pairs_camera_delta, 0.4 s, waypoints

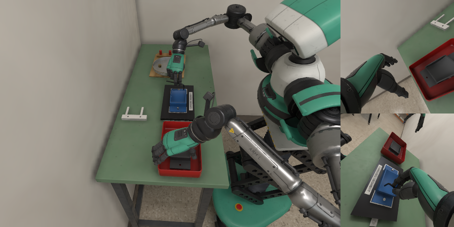R 41 -154 987, 0 71 70, -22 68 -70, 0, tips 16 39 125, 24 55 125, 6 53 125, -10 43 56, -22 42 51. L 17 129 615, 1 71 70, 100 5 -7, 96, tips 15 10 124, 21 -102 125, 4 -104 125, -12 -104 121, -28 -102 104. Base. Camera 695, -2 -71 -71

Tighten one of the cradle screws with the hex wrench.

R: position x=-4 y=+5 z=-5 rotation rx=+0.2 ry=+28.3 rz=+28.7 thumb thumb_x=+1 thumb_y=+16 thumb_z=-6 index index_x=-1 index_y=-7 index_z=-3 middle middle_x=+0 middle_y=-8 middle_z=-4 ring ring_x=+0 ring_y=+0 ring_z=+0 little little_x=+0 little_y=+0 little_z=+0 | L: position x=+0 y=+0 z=+0 thumb thumb_x=+0 thumb_y=+1 thumb_z=+0 index index_x=+0 index_y=-1 index_z=+0 middle middle_x=+0 middle_y=+1 middle_z=+0 ring ring_x=+0 ring_y=+0 ring_z=+0 little little_x=+0 little_y=-2 little_z=+0 | base forward=+0 left=+0 turn_left=+0.0
